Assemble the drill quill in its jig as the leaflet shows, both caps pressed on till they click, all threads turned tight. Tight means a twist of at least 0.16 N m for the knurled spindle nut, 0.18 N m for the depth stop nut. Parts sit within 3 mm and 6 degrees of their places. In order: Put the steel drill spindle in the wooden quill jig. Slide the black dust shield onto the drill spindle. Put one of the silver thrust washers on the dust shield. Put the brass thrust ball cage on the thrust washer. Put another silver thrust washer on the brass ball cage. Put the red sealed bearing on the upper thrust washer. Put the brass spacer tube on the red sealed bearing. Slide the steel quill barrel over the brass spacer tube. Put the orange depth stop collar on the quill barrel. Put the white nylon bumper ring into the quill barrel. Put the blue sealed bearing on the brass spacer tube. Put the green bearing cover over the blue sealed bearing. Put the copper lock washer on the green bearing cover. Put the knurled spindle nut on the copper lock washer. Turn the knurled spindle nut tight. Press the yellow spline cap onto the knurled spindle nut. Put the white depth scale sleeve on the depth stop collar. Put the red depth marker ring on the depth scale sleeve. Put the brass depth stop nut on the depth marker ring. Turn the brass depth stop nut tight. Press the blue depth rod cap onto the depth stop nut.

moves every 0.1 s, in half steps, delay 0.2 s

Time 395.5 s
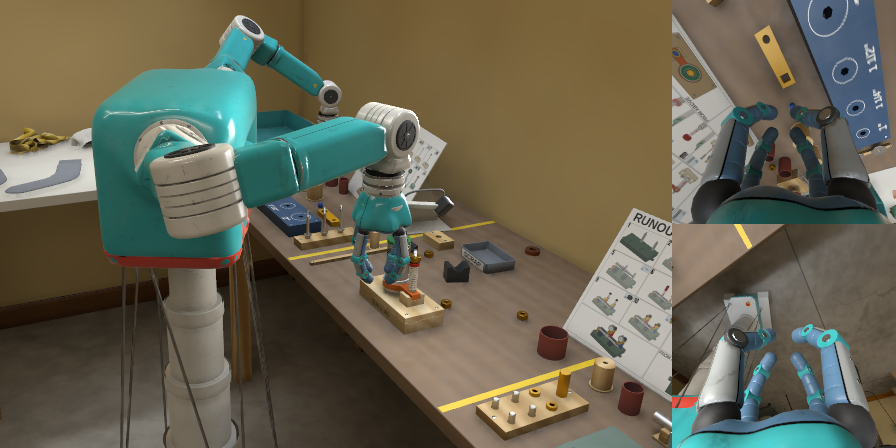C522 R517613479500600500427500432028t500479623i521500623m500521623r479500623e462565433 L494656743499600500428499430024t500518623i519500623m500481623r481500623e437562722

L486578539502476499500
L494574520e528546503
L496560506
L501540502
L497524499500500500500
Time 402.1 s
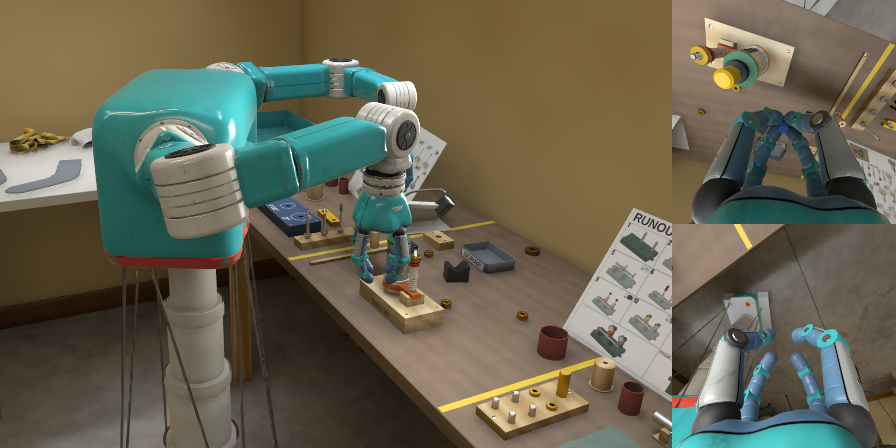C522 R517613479500600500427500432028t500479623i521500623m500521623r479500623e462566433 L533631617500600500400500507008t500510622i511500623m500489623r489500622e502580686

L531498397497522499500
L529508402497522499500
L522530425499520498500
L513548451499516498500
L506552478
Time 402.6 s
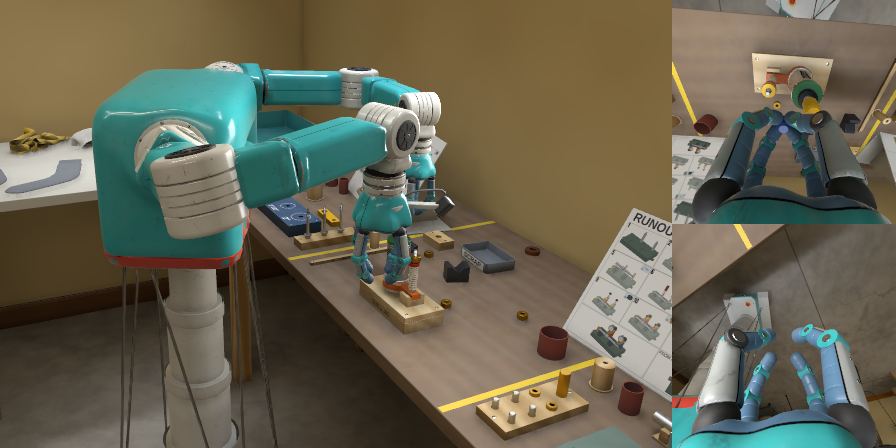C522 R517613479500600500427500432028t500479623i521500623m500521623r479500623e462566433 L542632590500600500404500527008t500510622i511500623m500489623r489500622e513580660

L502542495
L500524500
L497510499
L497502499
hold
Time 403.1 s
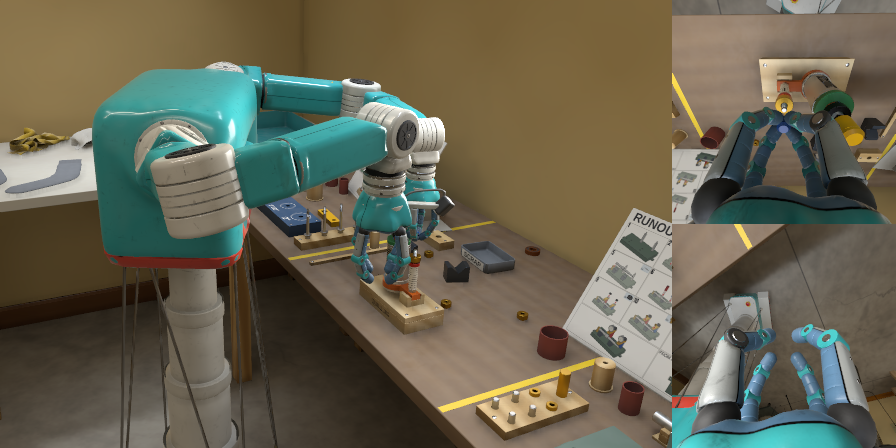C522 R517613479500600500427500432028t500479623i521500623m500521623r479500623e462566433 L543643586500600499405500532008t500510622i511500623m500489623r489500622e513586653

hold
hold
hold
hold
hold
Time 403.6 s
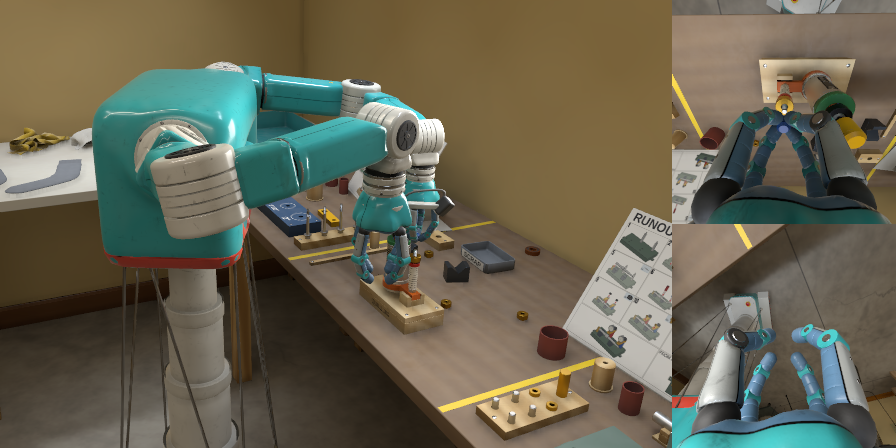C522 R517613479500600500427500432028t500479623i521500623m500521623r479500623e462566433 L543643586500600499405501532008t500510622i511500623m500489623r489500622e513586653

L499510503503500501500
L499520503
L499524503
L500518500
L498516501t500480487i471499477r528499479
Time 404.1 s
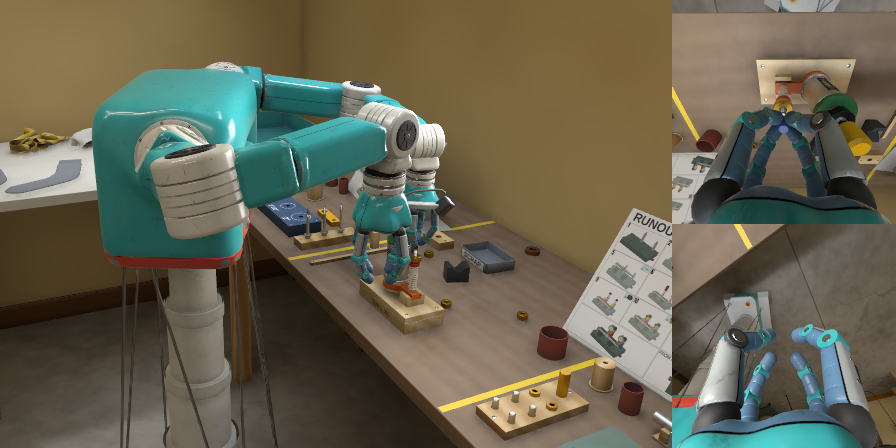C522 R517613479500600500427500432028t500479623i521500623m500521623r479500623e462566433 L543646586500600500405500532008t500510622i511500623m500489623r489500622e513588652

L498514501
L498512501
L498512501
L498508501
L498508501
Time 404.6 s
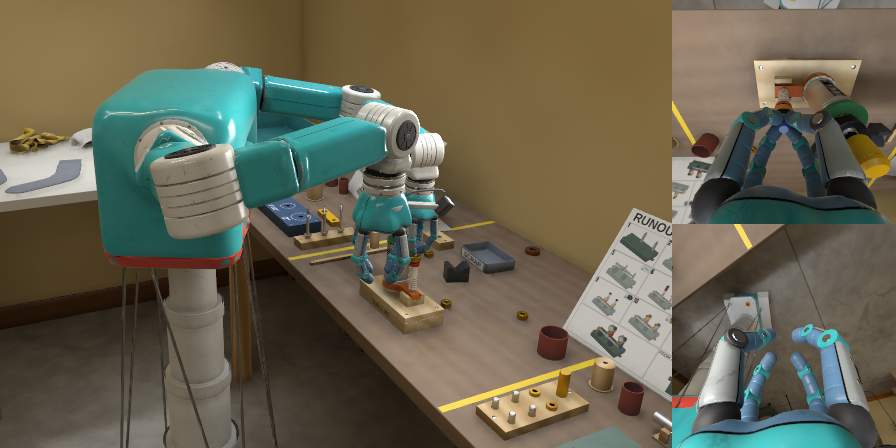C522 R517613479500600500427500432028t500479623i521500623m500521623r479500623e462566433 L543651586500600500405500532008t500510622i510500622m500489623r489500622e513590652

L498512501
L498516501
hold
Li471499479r528499479
hold
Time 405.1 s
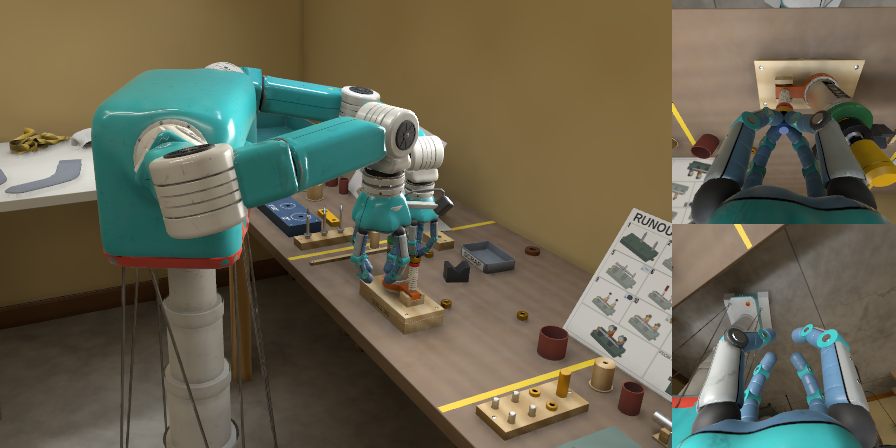C522 R517613479500600500427500432028t500479623i521500623m500521623r479500623e462566433 L544652586500600500405500532008t500510622i510500622m500489623r489500622e513591652

hold
L499510503t500489494i484499491m500517491r516499491
L499506503t500499500i499500500m500501500r501500500
L498502501t500501500i501500500m500499500r499500500
L498496501t500503500i502500500m500498500r498500500
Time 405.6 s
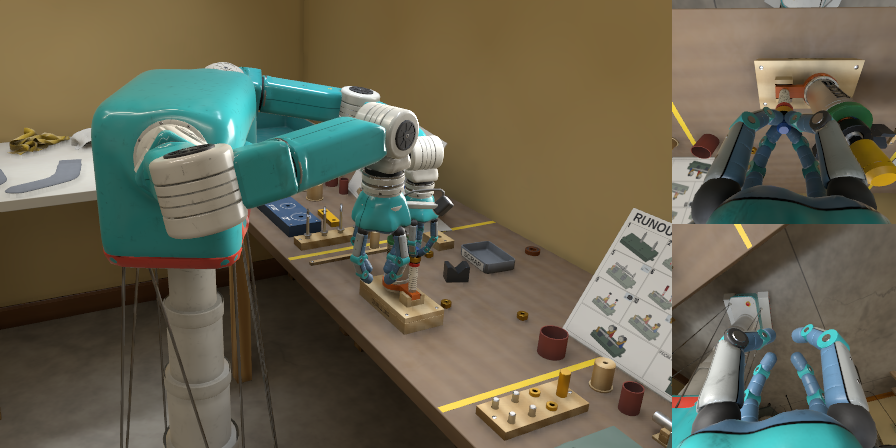C522 R517613479500600500427500432028t500479623i521500623m500521623r479500623e462566433 L544652586500600500405500532009t500511623i511500623m500489623r489500622e513591652

L498480501t500503499i503500499m500497499r497500499
L498458501t500505500i504500500m500496500r495500500
L498432501i505500500m500496500
L496416506500498500500i503500500
L487412525500490500500i502500500
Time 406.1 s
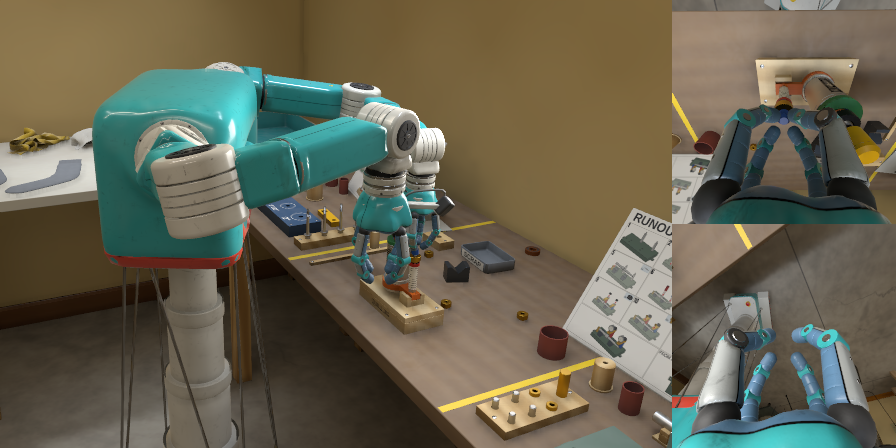C522 R517613479500600500427500432028t500479623i521500623m500521623r479500623e462566433 L544646586500600500405500532019t500516623i515500623m500484623r484500622e513589652

L478420549500482500500t500501500
L471442574500476500500
L467464589500474500500
L464476597500474500500
L465480599501474502500
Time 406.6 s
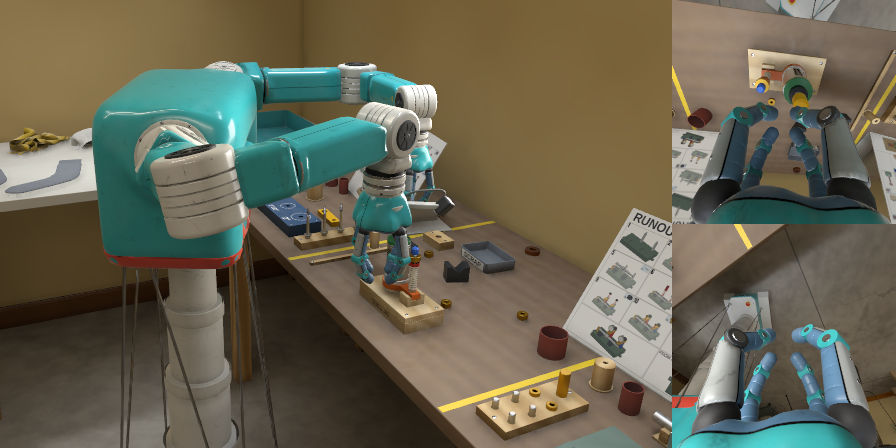C522 R517613479500600500427500432028t500479623i521500623m500521623r479500623e462566433 L539628598500600500402500518023t500518623i518500623m500482623r482500623e512578663

L464478597501474502500
L463478595500474500500
L463478595500474500500
L464480597503474501500
L464478597503474501500
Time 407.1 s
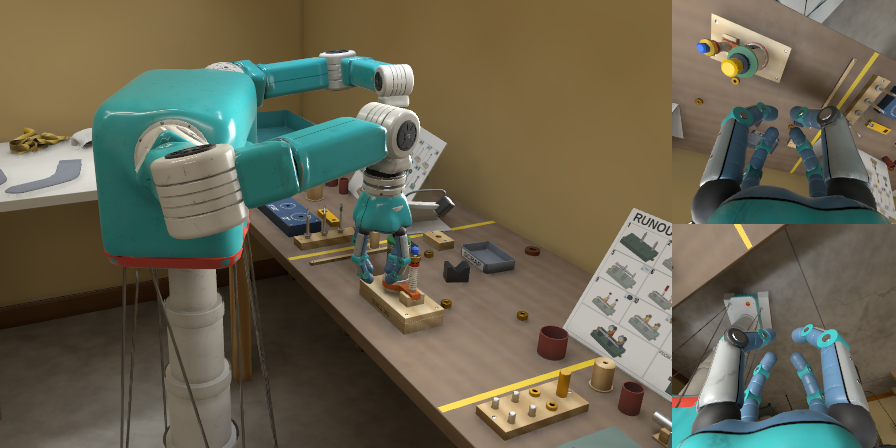C522 R517613479500600500427500432028t500479623i521500623m500521623r479500623e462566433 L530622624500600500400500494023t500518623i518500623m500482623r482500623e501575688

L464478597500474500500
L463478595500474500500
L462478598500474500500
L463478595500474500500
L466478591501474502500
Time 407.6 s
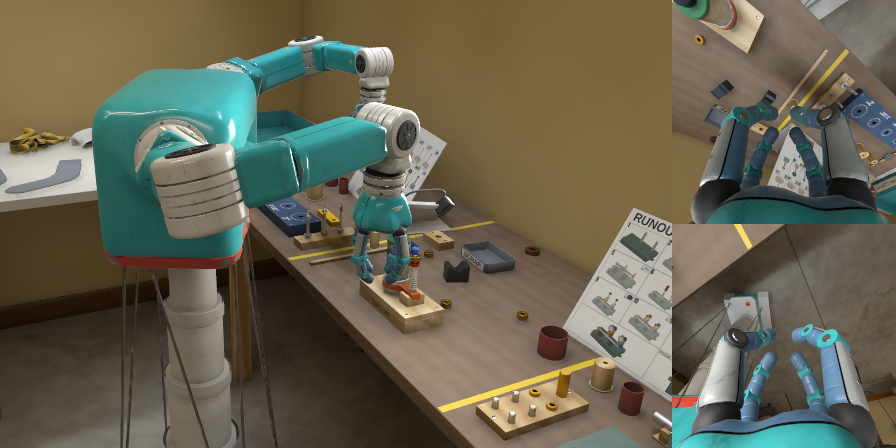C522 R517613480500600500427500432028t500479623i521500623m500521623r479500623e462566433 L520617650500600500405500470023t500518623i518500623m500482623r482500623e481570708

L468480582501478502500
L473482569500482500500
L481488550502486499500
L487492536502490499500
L493494518
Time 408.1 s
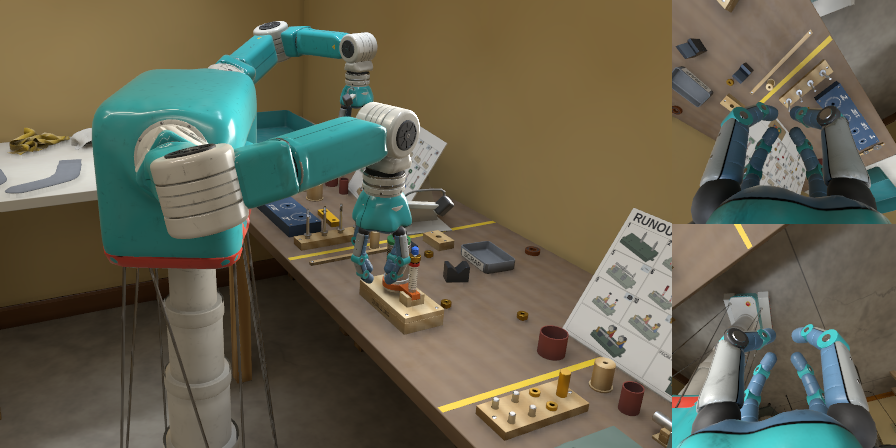C522 R517613479500600500427500432028t500479623i521500623m500521623r479500623e462566433 L512612672500600500413500451023t500518623i518500623m500482623r482500623e458563718

hold
hold
hold
hold
hold
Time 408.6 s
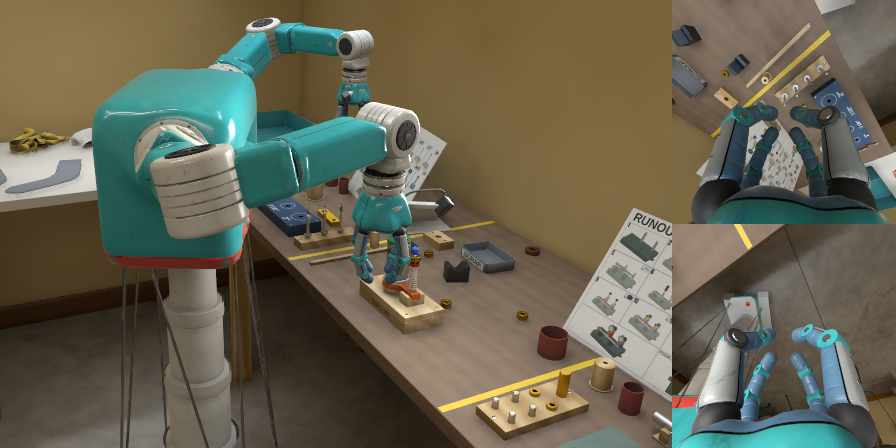C522 R517613479500600500427500432028t500479623i521500623m500521623r479500623e462566433 L511612675500600501414501448023t500518623i518500623m500482623r482500623e453561719

hold
hold
hold
hold
hold
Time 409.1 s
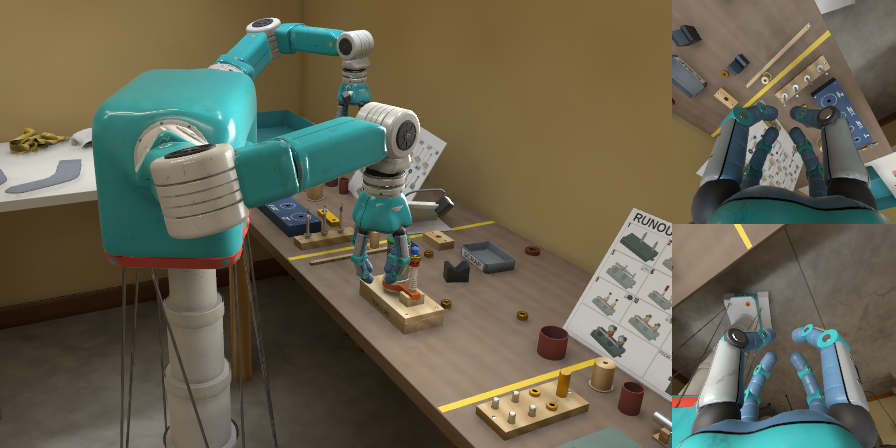C522 R517613479500600500427500432028t500479623i521500623m500521623r479500623e462566433 L511612675500600501414501448023t500518623i518500623m500482623r482500623e453561719

done
